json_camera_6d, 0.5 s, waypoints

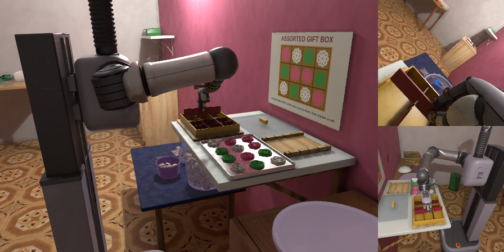R 57 -73 1184, -5 93 36, -31 -36 88, 0, tips 12 33 105, 21 44 106, 5 44 105, -8 35 50. Base. Camera 382, -4 -95 -32
{"arm": {"position": [0.057, -0.073, 1.184], "rotation": [-0.950, 0.072, -0.304, -0.309, -0.356, 0.882], "gripper": 0.000, "thumb": [0.012, 0.033, 0.105], "index": [0.021, 0.044, 0.106], "middle": [0.005, 0.044, 0.105], "ring": [-0.008, 0.035, 0.050]}, "base": [0.000, 0.000, 0.000]}

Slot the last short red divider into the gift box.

{"arm": {"position": [0.060, -0.068, 1.186], "rotation": [-0.950, 0.112, -0.292, -0.312, -0.352, 0.882], "gripper": 0.000, "thumb": [0.012, 0.040, 0.103], "index": [0.019, 0.040, 0.104], "middle": [0.005, 0.040, 0.103], "ring": [-0.008, 0.035, 0.050]}, "base": [0.000, 0.000, 0.000]}
